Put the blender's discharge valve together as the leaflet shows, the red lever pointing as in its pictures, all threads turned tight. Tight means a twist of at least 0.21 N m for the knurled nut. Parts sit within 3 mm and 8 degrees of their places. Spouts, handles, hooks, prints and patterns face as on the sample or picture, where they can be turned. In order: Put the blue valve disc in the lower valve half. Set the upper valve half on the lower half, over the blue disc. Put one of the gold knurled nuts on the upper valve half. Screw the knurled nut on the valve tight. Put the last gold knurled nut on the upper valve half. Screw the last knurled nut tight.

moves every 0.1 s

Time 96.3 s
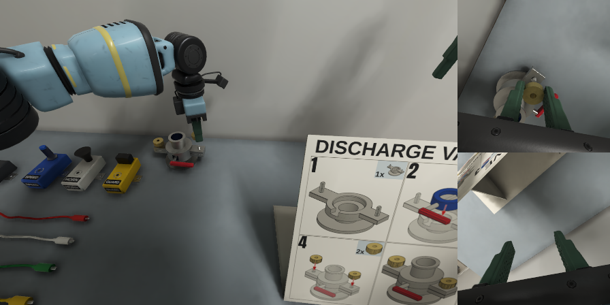C543 R595528323500600500413500549060e620507258 L475580352500600500529500404028e421524297

L500510499
L500511499
L500511499e500502501
L500511499e500502501
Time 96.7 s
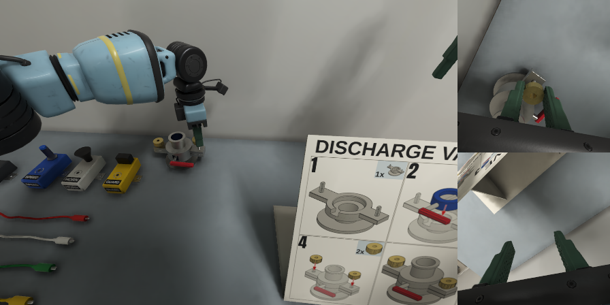C543 R595528323500600500413500549060e620507258 L475585352500600500529500404028e421526297

L500509500e499503500
L500507500e499503500
L500504500
L499502500
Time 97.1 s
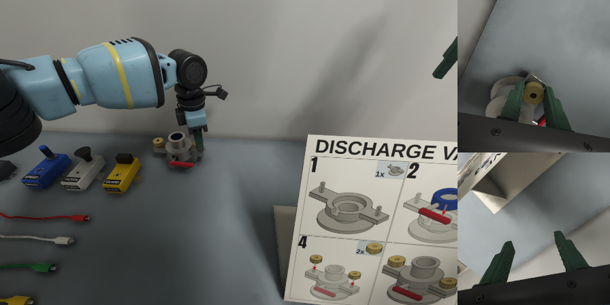C543 R595527323500600500413500549060e620507258 L475588352500600500529500404028e421526298

L499502500500502500500
L499501500500514500500
L499501500500529500500
L499501499501541500500e499502501
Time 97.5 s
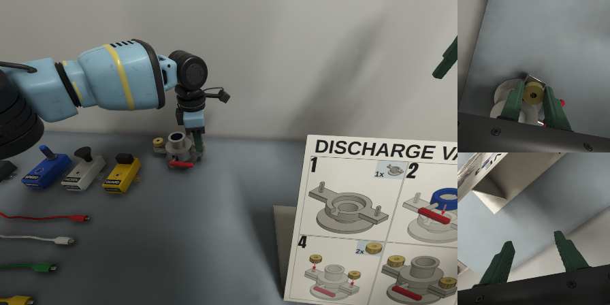C543 R595527323500600500413500549060e620507258 L475588351500600500508500400028e421528298

L499501499501549500500
L498501500501553500500
L498500500501553500500e498504501
L498500500501553500500
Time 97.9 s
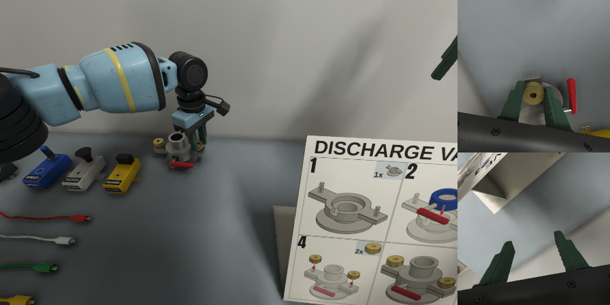C543 R595528323500600500413500549060e620508258 L475589351500600499439499421028e420530298

L498500500501554500500e497500500
L497500501502554500500
L497500501502553499500
L497500501501553499500e496504500
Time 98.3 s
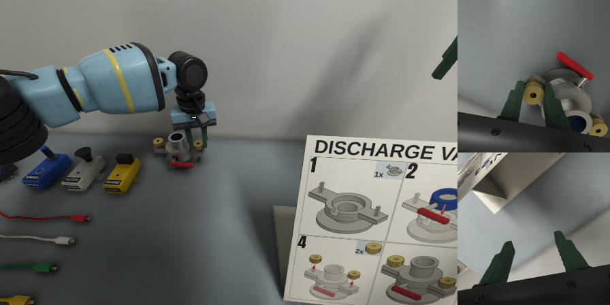C543 R595528323500600500413500549060e619508258 L475589351499600500401499488028e419531298

L498500501501553500500
L498500502501554500500e499501500
L498500502501553499500
L498500502501553499500
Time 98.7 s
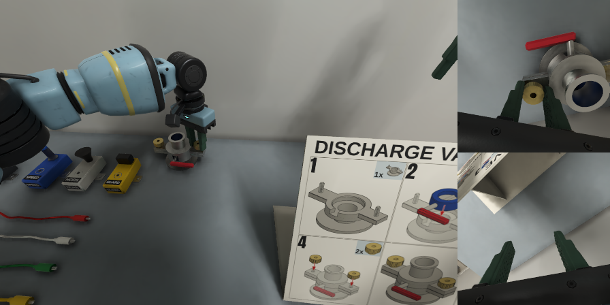C543 R595528323500600500413500549060e620508258 L474589351499600500421500562028e419532298

L498500502501553500500e500502501
L499500502501553500500
L499500502501553500500
L499500502501554500500e500501500
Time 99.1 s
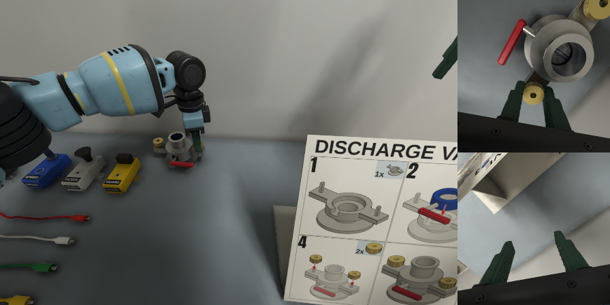C543 R595528323500600500413500549060e620507258 L474588351500600500488500599028e419533298

L500500502501554499500
L500500502501553499500
L500500502501553499500e498501499
L500500502502553500500
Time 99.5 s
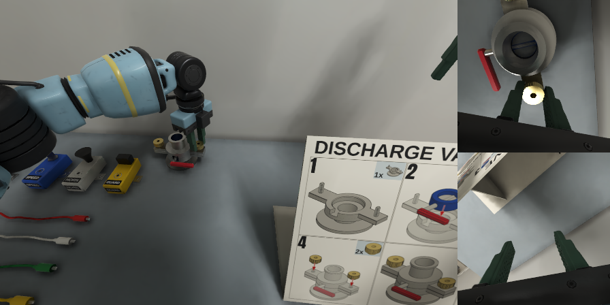C543 R595528323500600500413500549060e620507258 L474588352500600499562501579028e419534298

L500500501502553500500
L501499501501554499500e499500499
L501499501501554499500
L501499500501553499500
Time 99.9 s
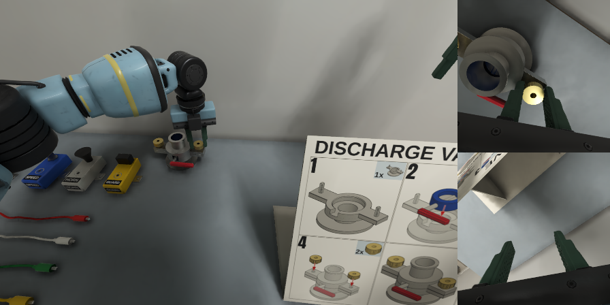C543 R595528323500600500413500549060e620508258 L475589352499600500599501511028e420535299

L500499500501552499500e497501499
L500499500501546499500
L500499499501537499500
L500499500500521499500
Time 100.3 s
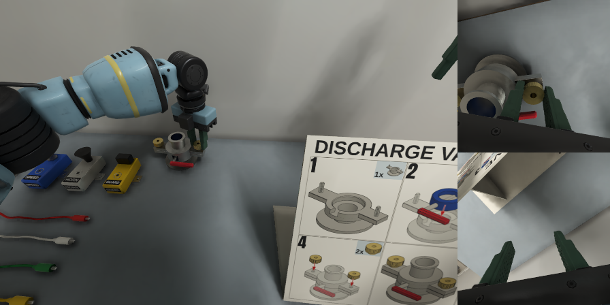C543 R595528323500600500413500549060e620508258 L475589352500600500585500448028e420535299

L499499500500508499500
hold
hold
L499499500500499500510
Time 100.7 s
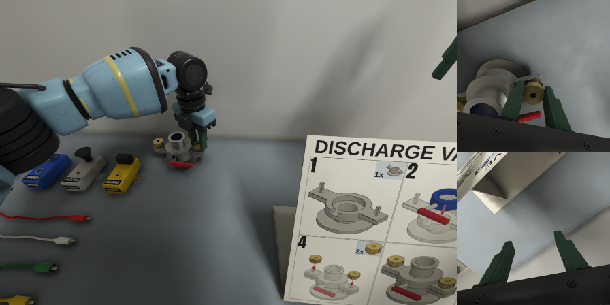C543 R595528323500600500413500549060e620507258 L475589352500600500581500441028e420536299

L499499500500499500508
hold
hold
L501501500499497500500
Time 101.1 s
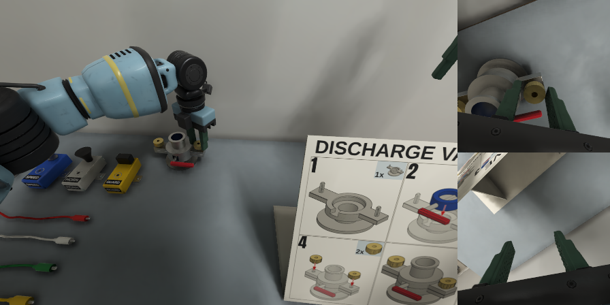C543 R595528323500600500413500549060e620508258 L475588352500600500581500442036e420536299

L500501500499485500500
L500500499500471500500e498497499
L500499499500459500500
L500499500500451500500
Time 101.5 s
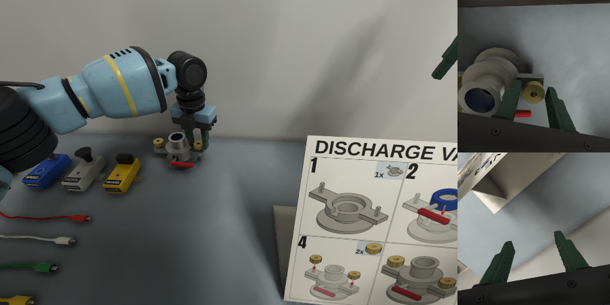C543 R595528323500600500413500549060e620508258 L475589352500600500597500476036e419535299

L500500500499448500500e501496500
L499500500499447500500
L500499500500447500500
L500500500500446500500
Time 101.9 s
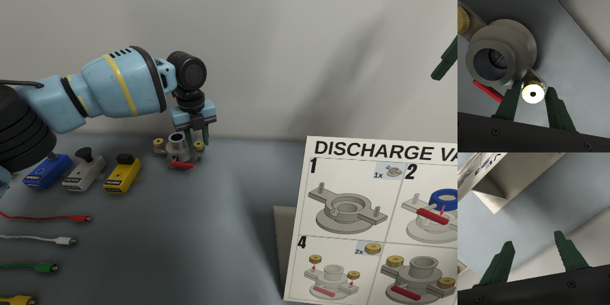C543 R595528323500600500413500549060e620508258 L475589352500600500586500551036e419535299

L500499500499446500500e501496500
L500499499499447500500
L500499499500447500500
L499500500499447500500e499497499
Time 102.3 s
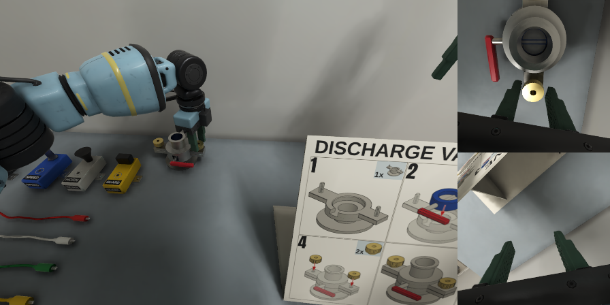C543 R595528323500600500413500549060e620508258 L475588352500600501524499597036e419533298

L499500500499446500500
L500499500499446500500
L500499500500447500500
L500500500500447500500e499497499
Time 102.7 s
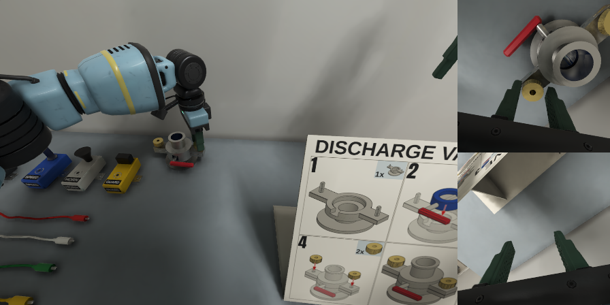C543 R595528323500600500413500549060e620507258 L474588352500600501448499585036e419532298

L500500499499447500500
Re500499500 L500499499499446500500e501494499
L500500500499446500500
L500499500500447500500
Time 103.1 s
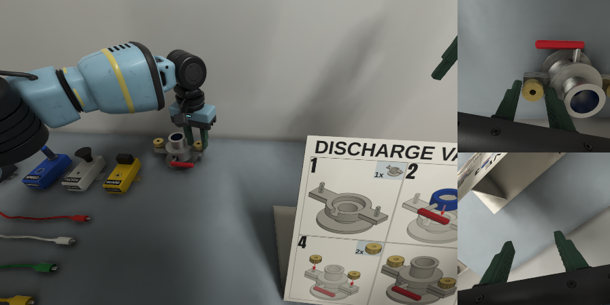C543 R595528323500600500413500549060e620507258 L474588352500600500403500523036e419531298

L500500500499447500500e501497500
L500499500499447500500
L500499500500447500500
L500499500500446500500e499496500
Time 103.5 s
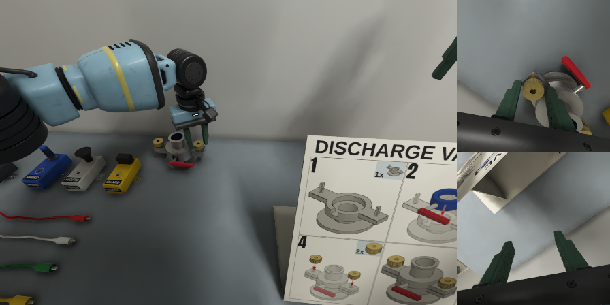C543 R595528323500600500413500549060e620507258 L474587352499600500415500448036e420530298

L500500500499446500500
Re499499500 L500500500499448500500e501494499
L500501500500454500500
L500499500500463500500
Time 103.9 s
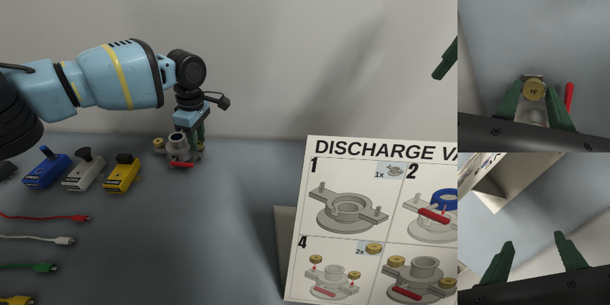C543 R595528323500600500413500549060e620507258 L474587352500600500473500404036e420527298

L500499500500479500500
L500500500500492500500
L500500500500499500500
L500500500500500500482
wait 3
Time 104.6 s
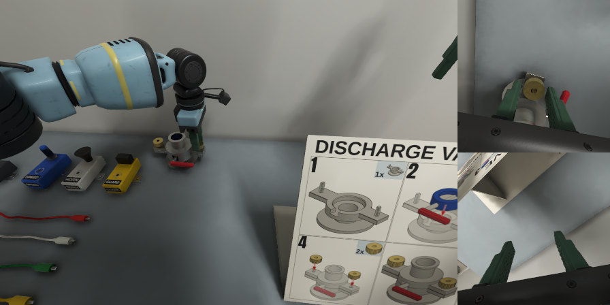C543 R595528323500600500413500549060e620507258 L474587352500600500493500400036e420527298

hold
hold
hold
hold
L500500500500503500500
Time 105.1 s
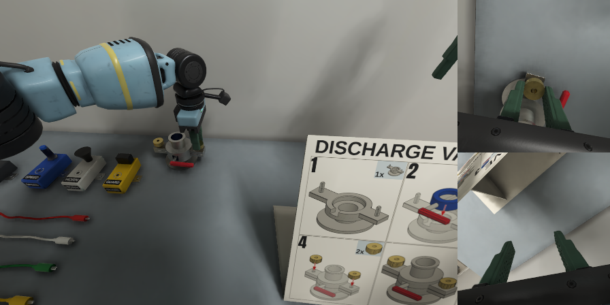C543 R595528323500600500413500549060e620507258 L474587352500600500492500400028e420527298

L500500500500515500500
L500500500500529500500e500501500
L500500500500542500500
L500500500501551500500
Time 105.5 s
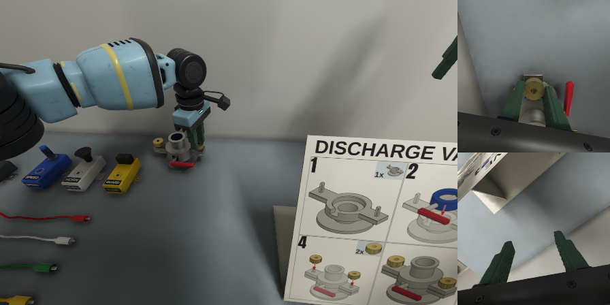C543 R595528323500600500413500549060e620507258 L474587352500600500455500411028e420528298

L500500500501555500500e499502499
L500500499501556500500
L499500499501556500500
L499500499500556500500e498504500
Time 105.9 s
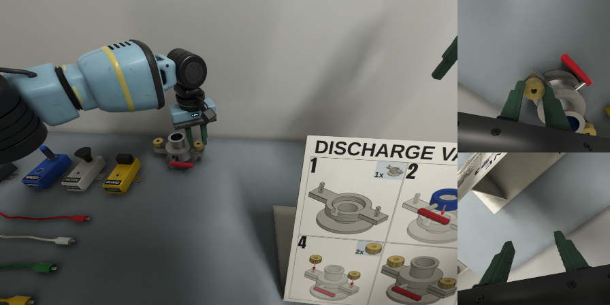C543 R595528323500600500413500549060e620507258 L474587352499600501404500471028e419530298

L499500500500556500500
L499500500500556500500e498501499
L499500500500555500500
L498500500501555500500
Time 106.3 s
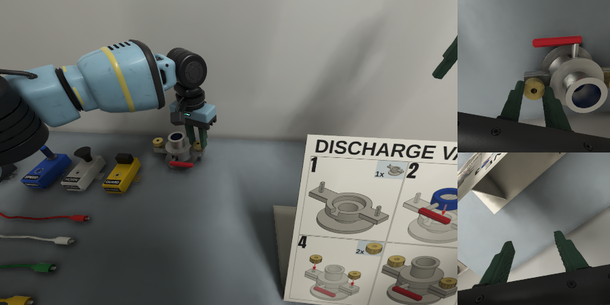C543 R595528323500600500413500549060e619507258 L475587351499600500414499551028e420531298

L498500500501556500500e498501500
L498500500500556500500
L498500500500556500500
L498500501501555500500e499501500
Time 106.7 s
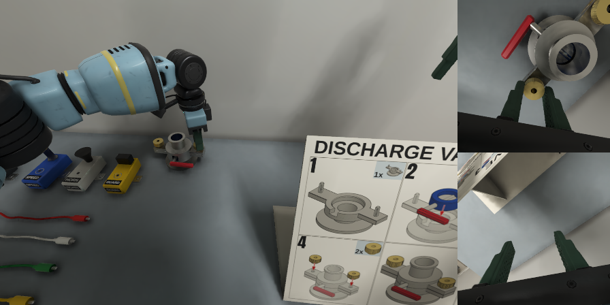C543 R595528323500600500413500549060e619507258 L475588351500600500479500598028e419533298

L498500501501555500500
L498500501501556500500
L498500501502556500500e498501500
L498500501502555500500
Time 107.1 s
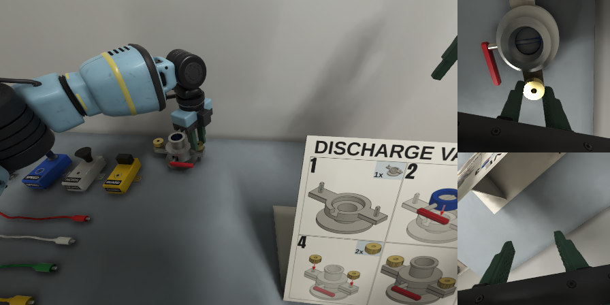C543 R595528323500600500413500549060e620507258 L475588351500600499557500582028e419533298

L498500502502555500500
L498500502502555500500e500501501
L498500502502556500500
L498500502502555500500
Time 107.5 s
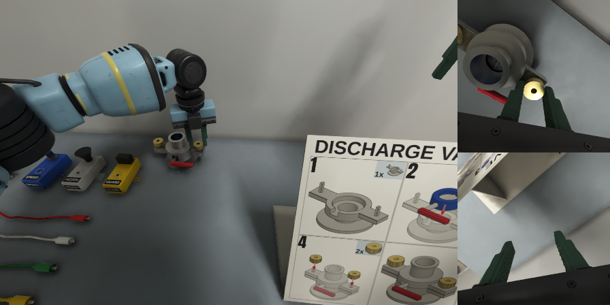C543 R595528323500600500413500549060e619507258 L475587351500600500599500515028e419534299

L498500502501547500500e498501499
L499500501501537500500
L499500501501522500500
hold
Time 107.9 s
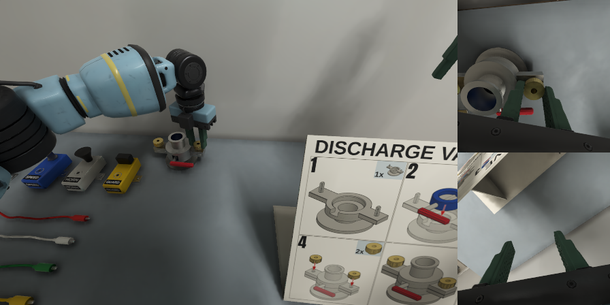C543 R595528323500600500413500549060e620507258 L475587351500600500592500461028e419535299

hold
hold
L499500501500499500510
L499500501500499500508
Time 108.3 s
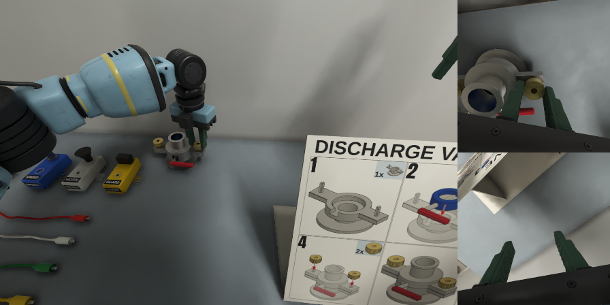C543 R595528323500600500413500549060e619507258 L474587351500600500592500460036e419535298

hold
hold
L500500500500492500500
L500500500500479500500
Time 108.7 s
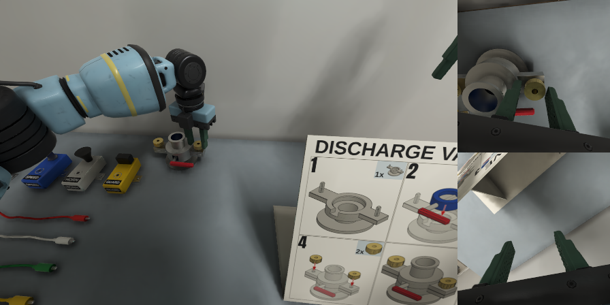C543 R595528323500600500413500549060e620507258 L474587352500600500593500464036e419535298

L500500500500464500500e500497500
L500500500500453500500
L500500500500447500500
L501500500499445500500e500498499
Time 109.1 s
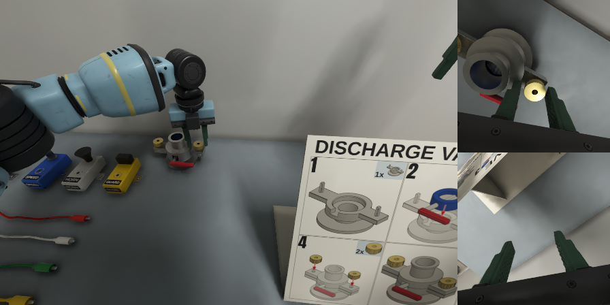C543 R595528323500600500413500549060e620507258 L474587352500600501596500527036e419535298

L500500500499444500500
L500499500500444500500e499496499
L500500500500444500500
L500500500499444500500e500496499
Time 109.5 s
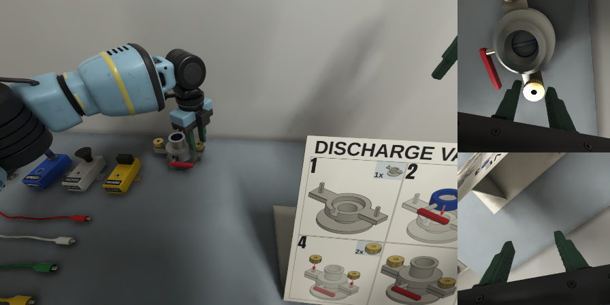C543 R595528323500600500413500549060e620507258 L474588352500600501546499589036e419533298

L500501500499445500500
L500499500499445500500
L500499500500445500500e499497499
L500500500500444500500
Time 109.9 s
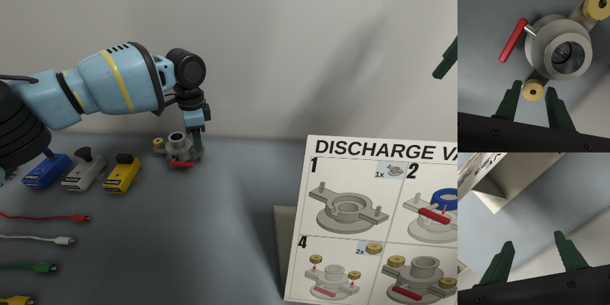C543 R595528323500600500413500549060e620507258 L474587351500600501466499594036e419532298

L500500500499444500500e502495500
L500500500499445500500
L500500500500445500500
L500501500499444500500e499499499
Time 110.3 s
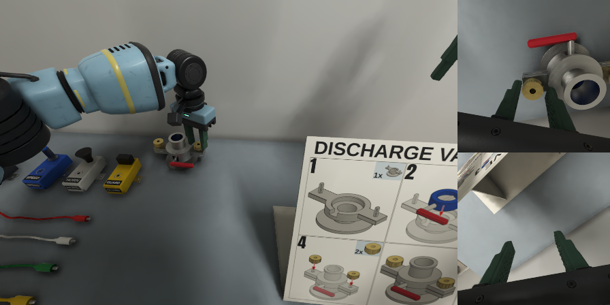C543 R595528323500600500413500549060e620507258 L474588352499600500408499540036e419532298

L500500500499444499500
L500499500499444500500e500495499
L500498500500445500500
L500500500500445500500
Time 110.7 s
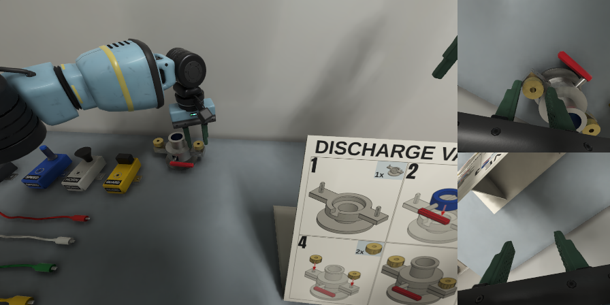C543 R595528323500600500413500549060e620507258 L474587352500600500408500460036e420529298

Re500500500 L500502500499445500500e501497500
L500500500499444500500
L500499500500449500500
L500500500500457500500
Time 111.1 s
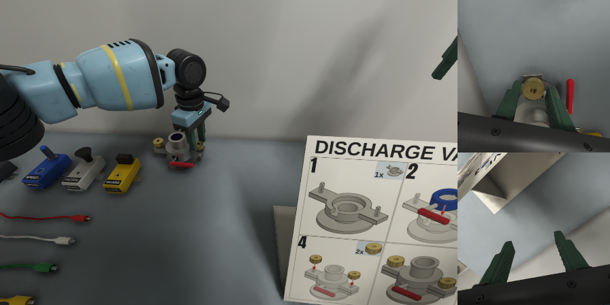C543 R595528323500600500413500549060e620507258 L474587352500600500465500406036e420528298

L500500500500470500500e502495500
L500500500500486500500
hold
hold
L500500500500500500482
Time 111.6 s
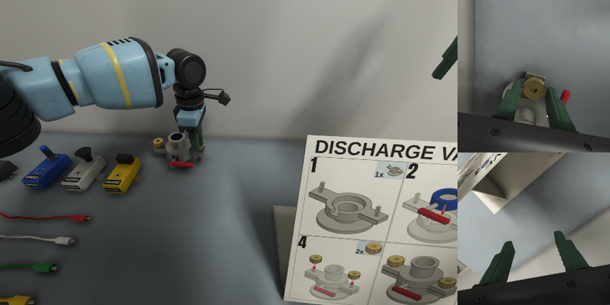C543 R595528323500600500413500549060e620507258 L474587352500600500491500400036e420527298

hold
hold
hold
hold
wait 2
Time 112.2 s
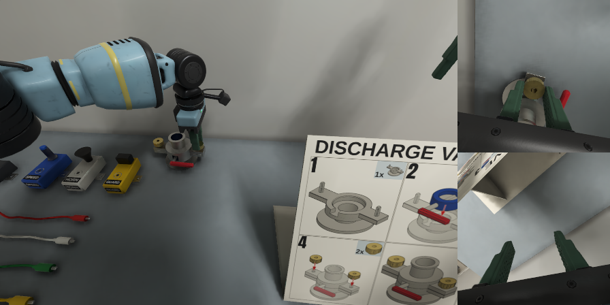C543 R595528323500600500413500549060e620507258 L474587352500600500491500400029e420527298

hold
L501500500500508500500
L500500500500522500500
L500500500500536500500
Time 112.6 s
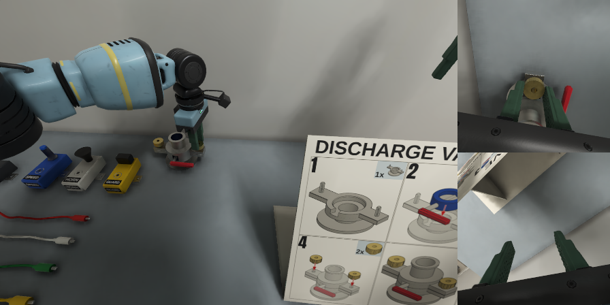C543 R595528323500600500413500549060e620507258 L474587352500600500470500405029e420528298

L500500500500547500500e500504501
Re500503503 L500500500500553500500
L500500499500556500500
L500500499501556500500e499502501
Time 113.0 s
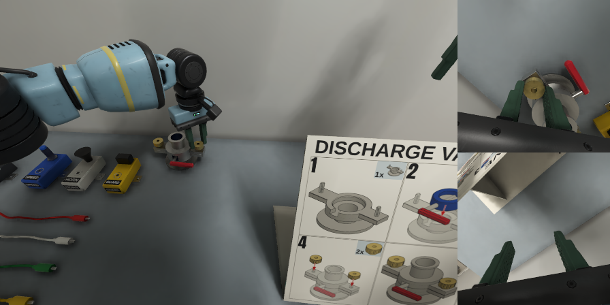C543 R595528323500600500413500549060e620508258 L474587352499600500412499453029e420530298

L500500499501556500500
L499500499500556500500
L499500499500556500500e498504500
L499500500500556500500
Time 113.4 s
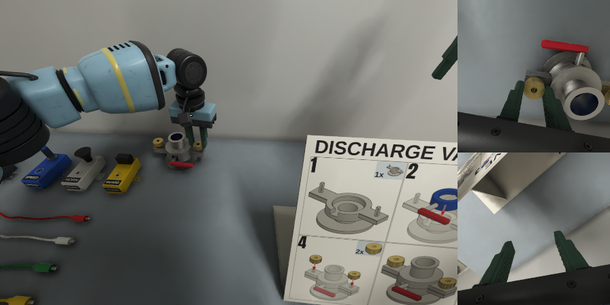C543 R595528323500600500413500549060e620508258 L475587352500600501406499533029e419531298

L499500500500555500500e500500500
L498500500500555500500
L498500500501556500500
L498500500501556500500e498501500
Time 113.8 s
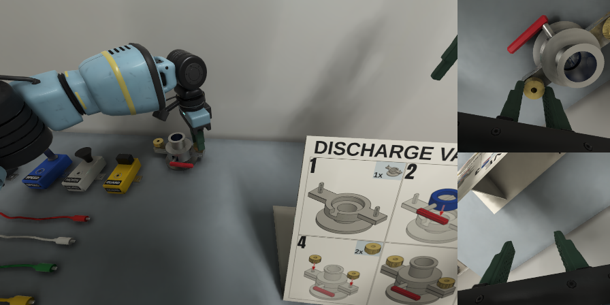C543 R595528323500600500413500549060e620508258 L475588352500600500460500592029e419533298

L497500501501556500500
L497500501501555501500
L497500501501555501500
L497500501502555500500e499501501
